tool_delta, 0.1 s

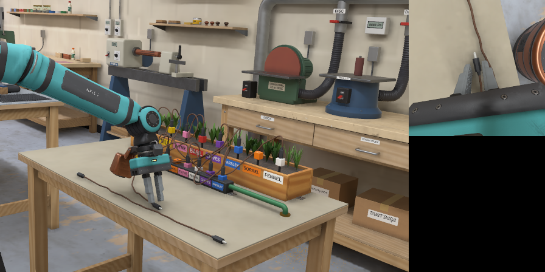R -111 474 1266, 23 93 -28, -77 0 -64, 21. Camera 505, 1 22 98, 100 -6 0

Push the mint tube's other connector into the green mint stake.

R494500515500500500500
